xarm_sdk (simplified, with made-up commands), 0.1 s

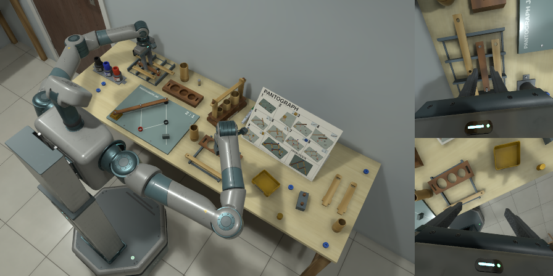R 389 -463 204, 0 0 -100, -50 -87 0, 128. L 719 334 54, 0 0 -100, -100 -8 0, 36. Base. Camera -244 -871 1534, 44 34 -83, 62 -78 0
right.set_servo_cartesian([388.7, -463.1, 204.1, -179.8, 0.0, -29.9])
right.set_gripper_position(850)
left.set_servo_cartesian([718.5, 333.7, 54.3, -179.9, 0.2, -85.5])
left.set_gripper_position(237)
base.move(0.0, 0.0, 0.0)

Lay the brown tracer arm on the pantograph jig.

right.set_servo_cartesian([388.8, -463.1, 204.0, -179.8, 0.0, -29.9])
left.set_servo_cartesian([718.6, 333.4, 37.4, -179.9, 0.2, -85.5])
base.move(0.0, -0.2, 0.0)
